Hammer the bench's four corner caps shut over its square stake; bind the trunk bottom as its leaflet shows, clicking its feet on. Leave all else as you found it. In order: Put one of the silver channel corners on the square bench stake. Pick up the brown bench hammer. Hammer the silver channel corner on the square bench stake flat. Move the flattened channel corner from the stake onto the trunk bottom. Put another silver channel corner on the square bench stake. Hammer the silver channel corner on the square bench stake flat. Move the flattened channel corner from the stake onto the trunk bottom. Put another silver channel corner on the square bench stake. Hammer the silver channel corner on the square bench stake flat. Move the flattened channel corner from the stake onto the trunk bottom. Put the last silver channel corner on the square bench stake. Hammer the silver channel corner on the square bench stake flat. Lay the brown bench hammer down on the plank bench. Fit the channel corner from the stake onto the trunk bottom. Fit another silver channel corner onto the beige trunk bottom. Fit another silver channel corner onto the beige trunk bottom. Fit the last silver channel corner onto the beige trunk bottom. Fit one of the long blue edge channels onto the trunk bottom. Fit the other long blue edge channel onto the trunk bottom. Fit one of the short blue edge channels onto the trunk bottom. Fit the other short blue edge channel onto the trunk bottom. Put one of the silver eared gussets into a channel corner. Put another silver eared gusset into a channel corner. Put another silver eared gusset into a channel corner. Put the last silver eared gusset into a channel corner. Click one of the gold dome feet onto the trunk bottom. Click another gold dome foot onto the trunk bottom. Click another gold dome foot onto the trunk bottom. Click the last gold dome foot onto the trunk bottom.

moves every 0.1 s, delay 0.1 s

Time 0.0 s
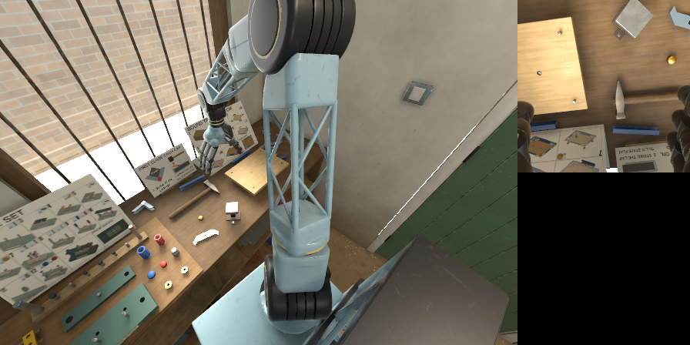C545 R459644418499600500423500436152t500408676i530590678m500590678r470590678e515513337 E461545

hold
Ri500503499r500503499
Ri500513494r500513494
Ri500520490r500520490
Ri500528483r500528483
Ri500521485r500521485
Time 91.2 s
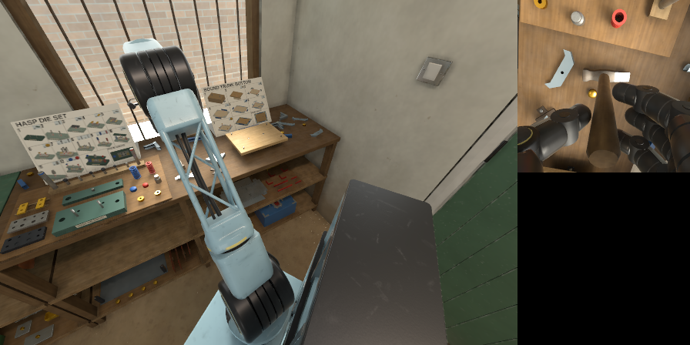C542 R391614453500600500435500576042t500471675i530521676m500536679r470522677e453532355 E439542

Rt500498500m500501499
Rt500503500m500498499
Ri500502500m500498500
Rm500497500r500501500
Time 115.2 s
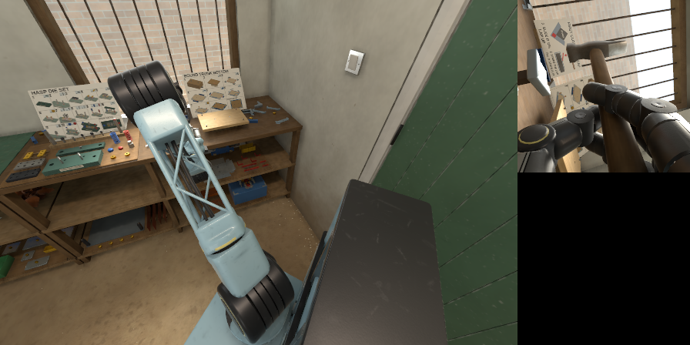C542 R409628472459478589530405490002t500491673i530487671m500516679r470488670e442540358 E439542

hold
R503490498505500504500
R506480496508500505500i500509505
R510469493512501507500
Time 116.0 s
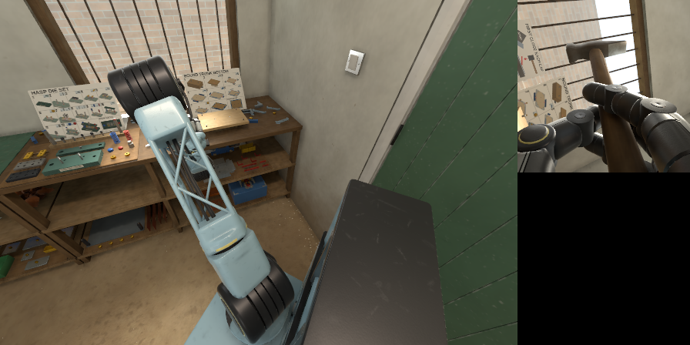C542 R416606466465452581540415466002t500491673i530487671m500516679r470487670e445537356 E439542

R518446488522502510500
R516453489520502509500
R512461491517502508500
R509471494513501506500
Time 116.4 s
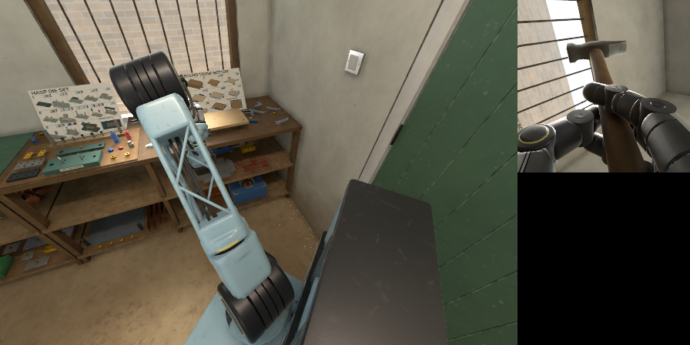C542 R422588462472433568546428448002t500491673i530487671m500516679r470487670e447535356 E439542

R506482497509501504500
R498506505502500501500
R489537514493499497500
R482585529480498491500
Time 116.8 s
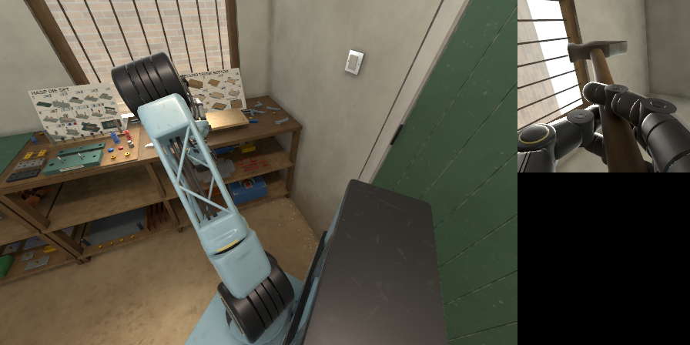C542 R423586462473428564547432444002t500491673i530487671m500516679r470487669e447536357 E439542

R478626539468498486500
R481654534461499482500
R488653521461500481500
R490563518483500492500
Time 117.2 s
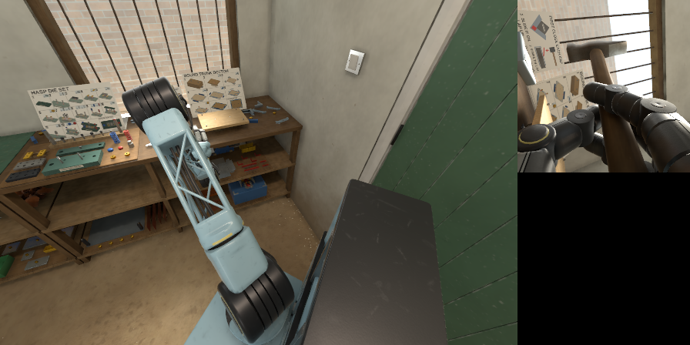C542 R415647477459477589525404487002t500492673i530488672m500517679r470487669e437556371 E439542

R486450525511500507500t500517490i500502500m500481492r500503502
R490422515516500509500
R502462497506500504500i500506503m500485494r500501501
R509507483496500499500t500517491i500506504r500498500
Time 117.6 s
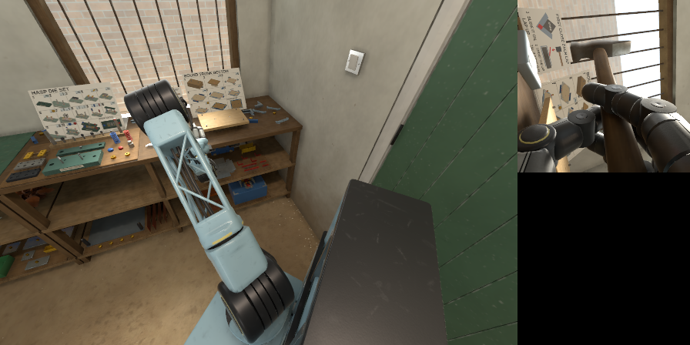C542 R412632482461468586530407479000t500492672i530486669m500516679r470490671e439552369 E439542

R510518481494500498500i500507504r500496498
R508516485496500499500e496497496
R504517492
R501517498501500502500i500508504
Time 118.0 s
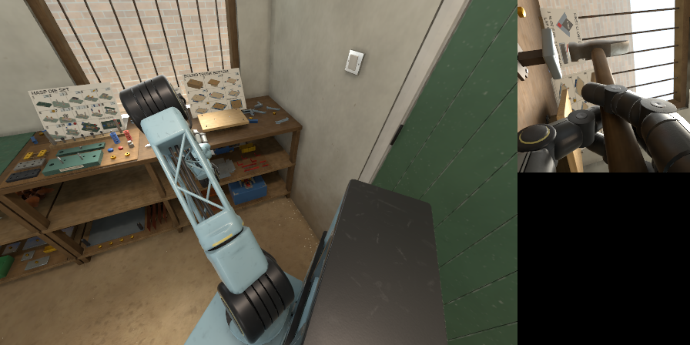C542 R415639476459477588526404487001t500492672i530486670m500516679r470488671e439550367 E439542

R500516500
R500509500
Ri500509505
R500496500
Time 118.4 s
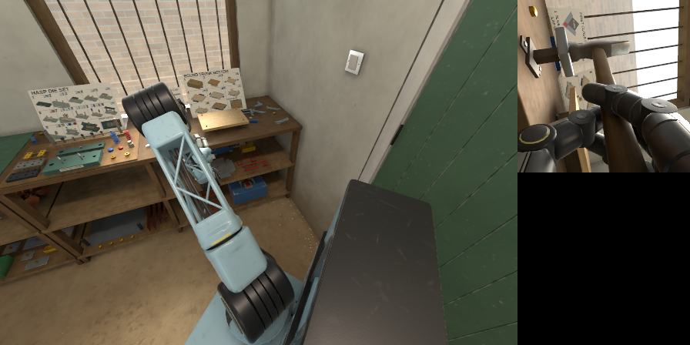C542 R415645476460477588526404487001t500493672i530487670m500517679r470488670e437555369 E439542

R500490500
R497484498
R493480496
R488475494t500517490i500509506r500497498
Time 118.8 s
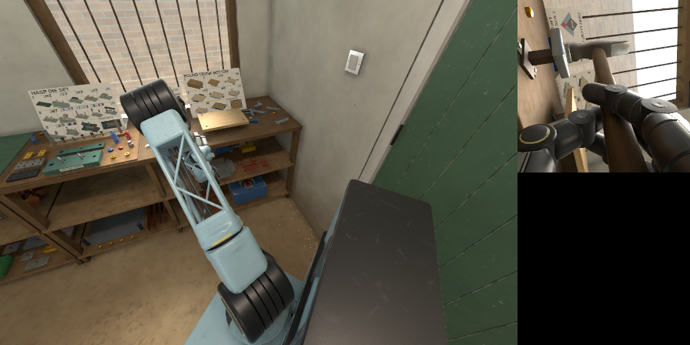C542 R414641475460477589526404487000t500493672i530487670m500516679r470488670e438552368 E439542

R485470493
R484470492
R486475493
R492485496
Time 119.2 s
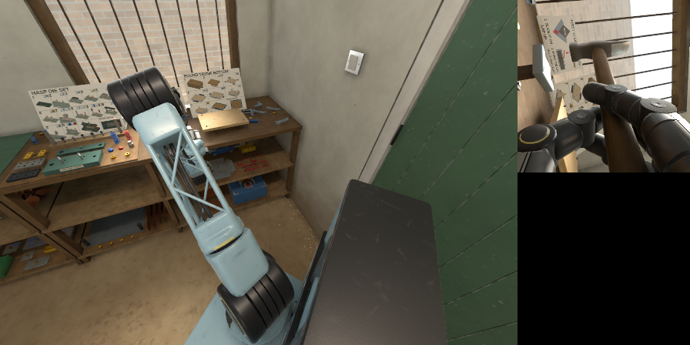C542 R408630472459477589526404487001t500493672i530487671m500516679r470487669e440544360 E439542

hold
R500498500
hold
hold
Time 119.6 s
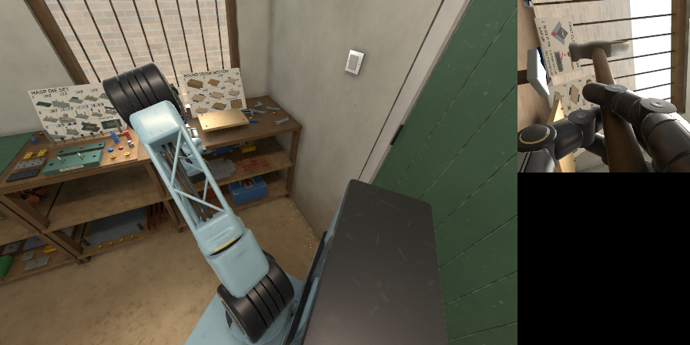C542 R407628471460477589526404487001t500493672i530487671m500516679r470487669e440541357 E439542

hold
R503489498505500503500
R507479495509500505500t500518489i500510505m500485494r500497498
R511468492512500507500
R513462491515501509500
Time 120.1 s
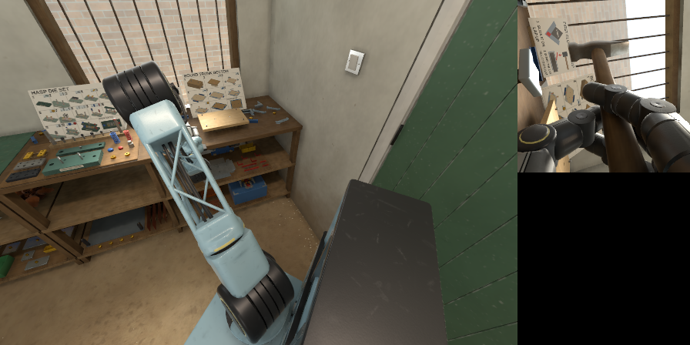C542 R409624471460473588527405483001t500493672i530487671m500516679r470487669e441540357 E439542

R517451489519501510500
R519444487521501511500
R521441486522501512500
R520444487522501511500
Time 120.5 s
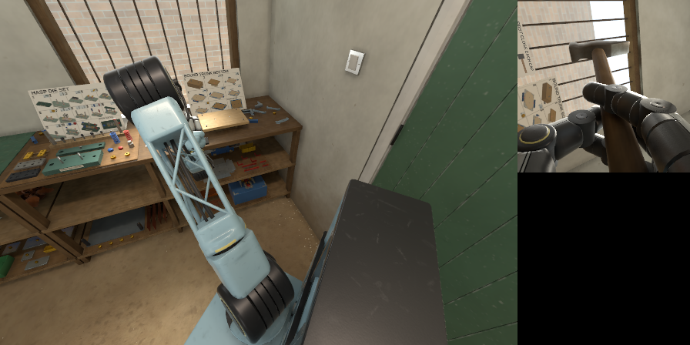C542 R416602465465448578537416461000t500493672i530487671m500516679r470486669e445536355 E439542

R517452490519501510500
R514460492516501509500
R510469493513501507500
R506482497509501505500i500511506r500499500
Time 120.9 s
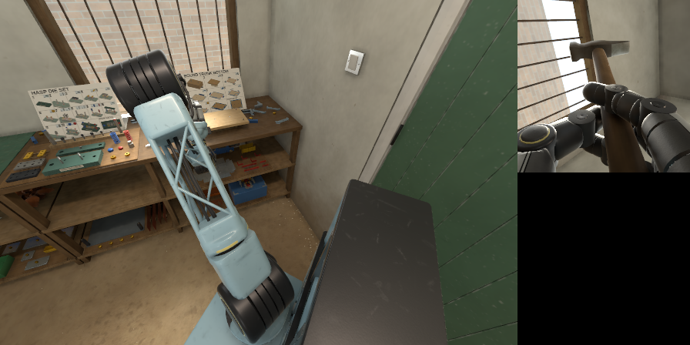C542 R423584460473429565545431444000t500493672i530487671m500517679r470486668e448534354 E439542

R497509507501500501500
R489542518491499496500
R480590532477498490500
R477627539467499485500
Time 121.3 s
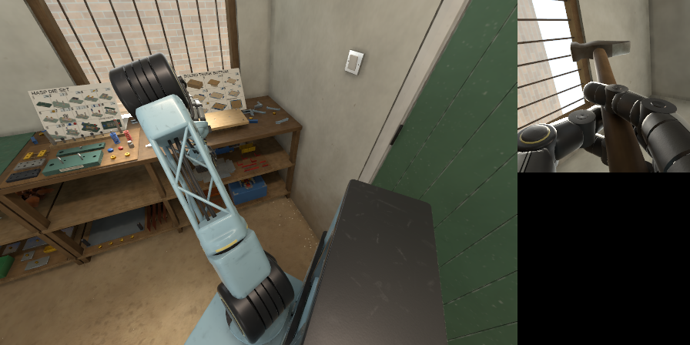C542 R421593465470434569543426448001t500493672i530488671m500517680r470486669e444541360 E439542

R481653533461499482500
R490654521461500481500
R492564519483500493500
R487450525511500507500t500515492i500501500m500480492r500504503
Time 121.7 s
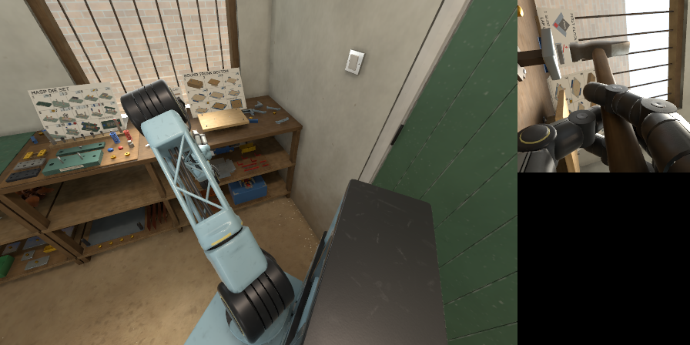C542 R414652478459484590520402492002t500495671i530489672m500520681r470485669e436557371 E439542

R490421516516500509500
R502461497506500504500i500507503m500485493r500500501
R508508483496500499500i500508504r500496498
R510519481494500498500
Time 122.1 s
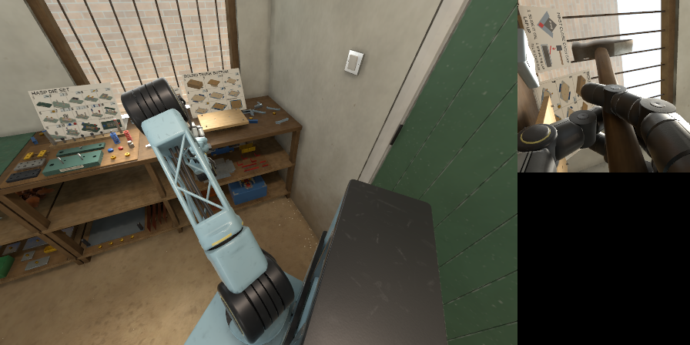C542 R412633481460471587527406481000t500494671i530485669m500516680r470490672e439550367 E439542

R508517485496500499500
R505517492t500515492i500509506m500485494r500497498
R502518498
R501516500502500502500e491513508
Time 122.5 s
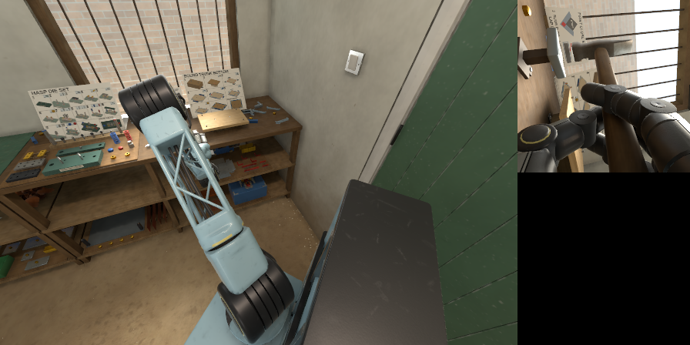C542 R415641476459479589523404487000t500494671i530486670m500517680r470488670e438551367 E439542

R500510500
hold
R500495500
R500489500
